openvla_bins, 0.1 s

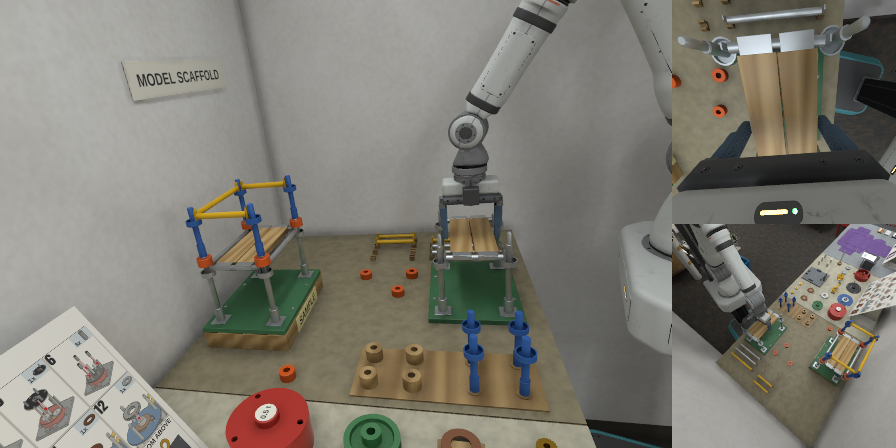R 296 18 881, 14 93 35, 96 -4 -27, 96. Base. Camera 1317, -14 -93 -35

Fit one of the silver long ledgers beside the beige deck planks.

128 128 128 128 128 128 228 128 128 128
